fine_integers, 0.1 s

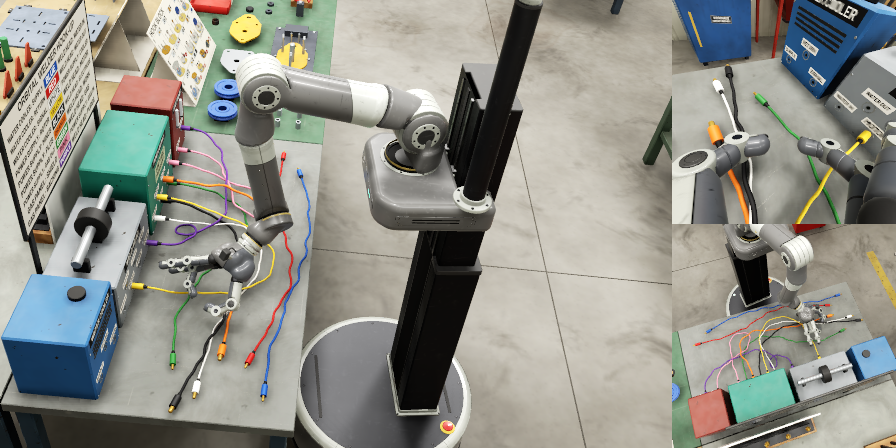R 567 183 79, 65 50 -57, 70 -70 18, 33, tips 0 -29 158, 30 125 157, 0 27 160, -30 124 157. Base. Camera 465 1417 1490, -13 -73 -67, -99 8 9
56677,18285,7860,-23718,-11143,-13346,3252,0,-2914,15781,3034,12476,15684,0,2669,16019,-3034,12436,15709,0,0,0

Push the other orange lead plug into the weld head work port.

54628,20048,6907,-22704,-12809,-12199,3232,0,-2937,15798,3034,12441,15710,0,2661,16027,-3034,12425,15717,14,0,-2
